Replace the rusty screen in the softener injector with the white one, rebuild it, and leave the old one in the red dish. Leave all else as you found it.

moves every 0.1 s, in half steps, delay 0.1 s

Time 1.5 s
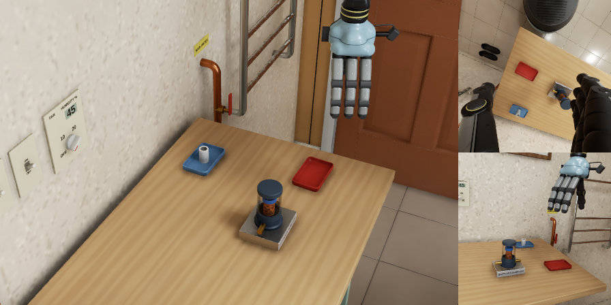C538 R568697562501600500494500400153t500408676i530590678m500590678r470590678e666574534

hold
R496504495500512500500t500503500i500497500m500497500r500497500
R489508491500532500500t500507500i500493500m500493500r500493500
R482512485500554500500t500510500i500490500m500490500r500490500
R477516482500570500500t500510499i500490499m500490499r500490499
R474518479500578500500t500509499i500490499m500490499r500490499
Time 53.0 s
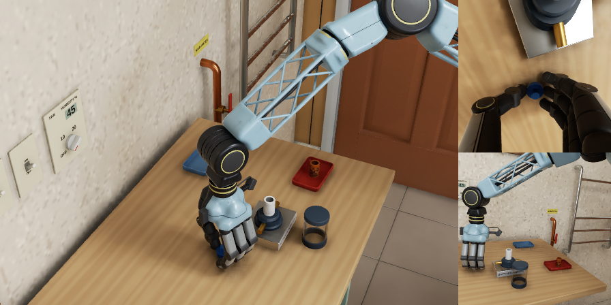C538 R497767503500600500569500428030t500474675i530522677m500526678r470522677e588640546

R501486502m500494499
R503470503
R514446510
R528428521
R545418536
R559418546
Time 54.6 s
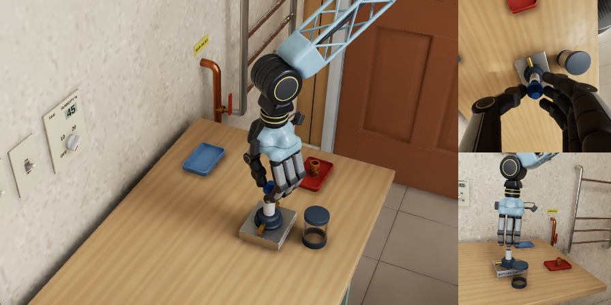C538 R524738524500600500569499428030t500474675i530522677m500526679r470522677e616609561

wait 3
R501510502
R501520502500498500500
R503526501
R502524499
R502520499e491512505
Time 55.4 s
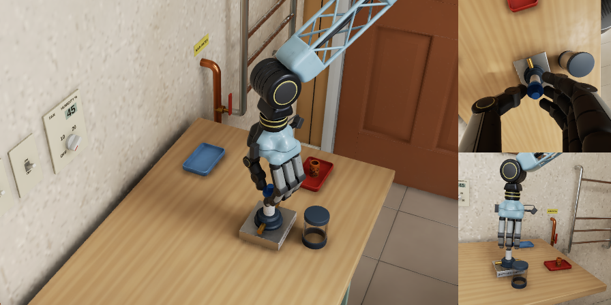C538 R524742524500600500569499428030t500474675i530522677m500526679r470522677e614611561

R500518500e493510504
Re496506501
hold
Rm500493498
hold
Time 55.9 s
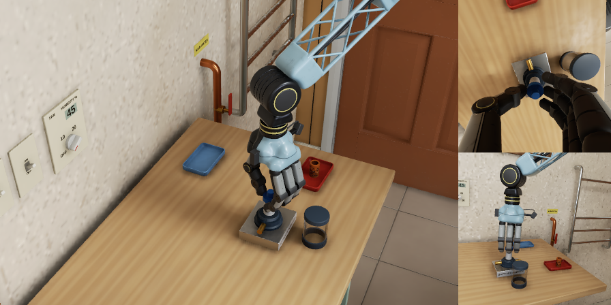C538 R524745524500600500570499428029t500474675i530522677m500526679r470522677e613612562

hold
R500502500t500502500m500497499
Rt500501500m500500501
Rt500499500i500501500m500501500r500501500
Rm500501500
Rt500499500i500502500r500502500
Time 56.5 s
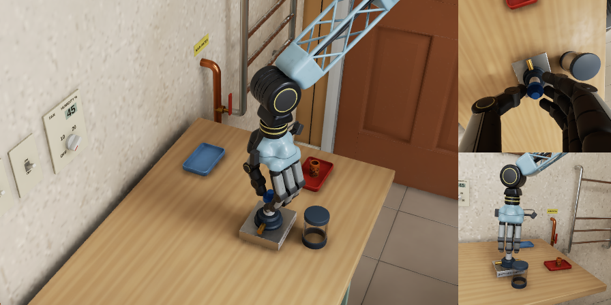C538 R524745524500600500570499428032t500472675i530522677m500528679r470522677e613612562

Rt500498500i500502500m500501500r500502500
Rt500494500i500506500m500505500r500506500
R500498500t500491500i500510500m500508499r500510500
R500490500t500489500i500513501m500510499r500513501
R502476499t500488501i500513501m500510500r500514501
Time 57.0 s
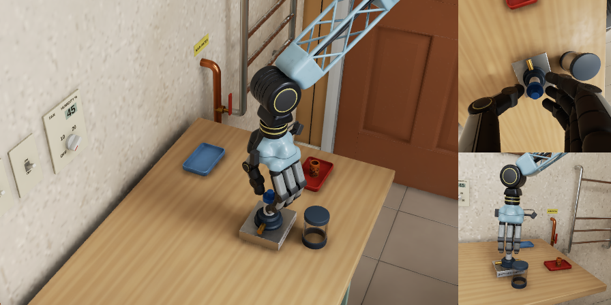C538 R524745524500600500570499428047t500464676i530532678m500535678r470532677e614612562

R507454496t500487500i500513501m500511500r500513501
R517440495t500487500i500512500m500511500r500512500
R540444487t500487500i500512500m500511500r500512500
R563462480i500510500m500509500r500510500
R581490470502500499500
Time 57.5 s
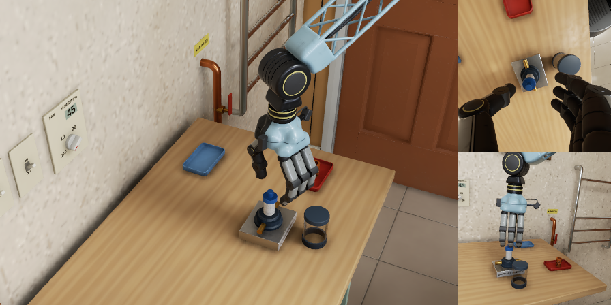C538 R531733522500600500570500428081t500447676i530551678m500551678r470551678e623603559

R588516468e540464487
R579536471r500501500
R565544479
R539540485
R520530491
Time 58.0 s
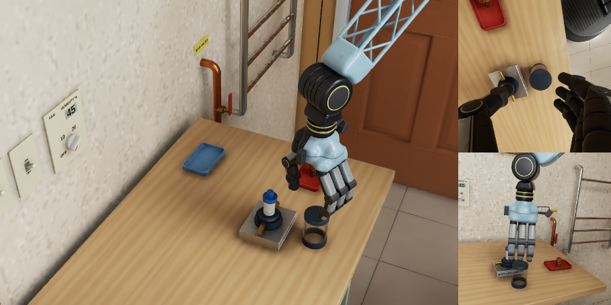C538 R549740516500600501569501428085t500445676i530553678m500553678r470553678e628597556

R506516498
hold
hold
hold
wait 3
R500510500t500503500i500497500m500497500r500497500
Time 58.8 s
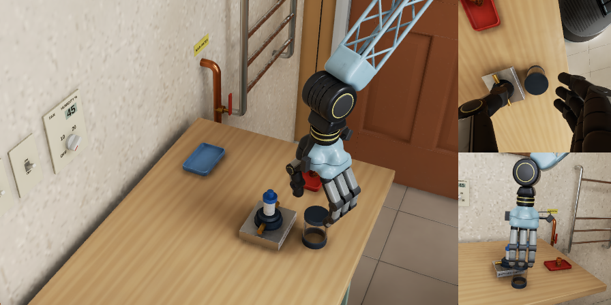C538 R550742515500600500569500428085t500445676i530553678m500553678r470553678e627598556

R500520500t500507500i500493500m500493500r500493500
R500530500498500501500t500510500i500490500m500490500r500490500
R500532500t500511500i500489500m500489500r500489500
R500530500t500512500i500489500m500489500r500489500
R499522498t500512500i500489500m500488500r500488500
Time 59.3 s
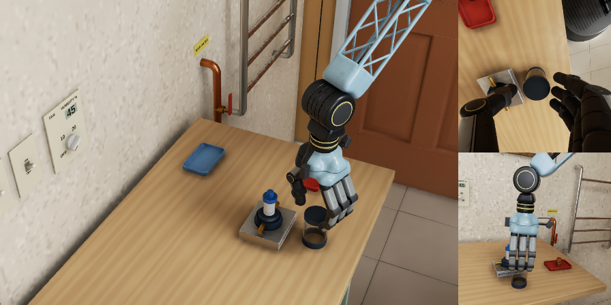C538 R550749515500600499569499428061t500457676i530541678m500541678r470541678e624601557

R500510500t500501500i500500499m500499500r500500499
Rt500501499i500501499m500501499r500502499
Rt500505498i500500499m500498499r500500499
Rt500511497i500495499m500494498r500495499
Rt500513497i500492499m500491499r500492499
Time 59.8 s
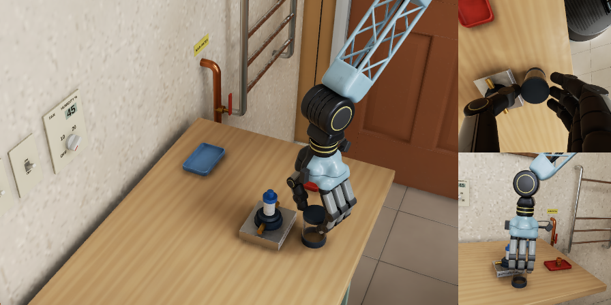C538 R550751515500600500569500428053t500463675i530537677m500539678r470536677e623602557

Rm500490499r500493500
Rt500510498i500494500m500488498r500495500
Ri500496500m500485498r500496500
R500500500t500510499i500497500
Rt500510498i500498499m500484497r500497499
